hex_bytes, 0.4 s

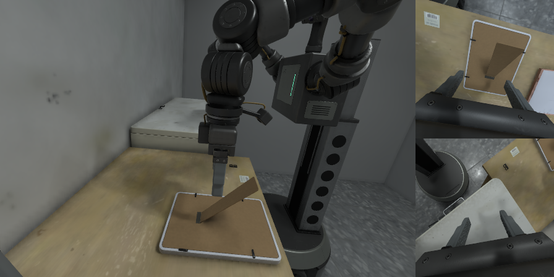R 55 114 833, 8 96 -27, -46 -21 -87, 66. L 37 211 352, 1 100 0, -4 0 -100, 91. Camera 318, 3 34 94, 100 -8 0

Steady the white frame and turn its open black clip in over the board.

97090E948639919AF88687AF8C98FF8008008002BF
